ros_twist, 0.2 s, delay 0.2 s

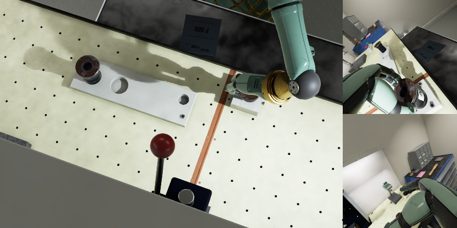R 337 113 440, 23 90 -36, 96 -28 -9, 81, tips 13 -10 103, 18 89 104, 3 90 105. L 295 504 82, -13 -6 -99, -80 59 7, 43, tips 15 -9 104, 19 -66 105, 3 -64 105. Camera 573 786 1182, -9 -27 -96, -91 42 -3

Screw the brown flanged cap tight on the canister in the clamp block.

right_twist: {linear: {x: 0.004, y: 0.001, z: -0.001}, angular: {x: 0.00, y: 0.01, z: -0.01}}
right_gripper: {position: 0.081}
right_thumb: {thumb_x: 0.000, thumb_y: 0.000, thumb_z: 0.000}
right_index: {index_x: 0.000, index_y: 0.000, index_z: 0.000}
right_middle: {middle_x: 0.000, middle_y: 0.000, middle_z: 0.000}
left_twist: {linear: {x: -0.020, y: -0.017, z: -0.005}, angular: {x: 0.14, y: -0.26, z: 0.03}}
left_gripper: {position: 0.047}
left_thumb: {thumb_x: 0.006, thumb_y: 0.029, thumb_z: 0.000}
left_index: {index_x: 0.000, index_y: -0.023, index_z: 0.000}
left_middle: {middle_x: -0.002, middle_y: -0.020, middle_z: 0.001}
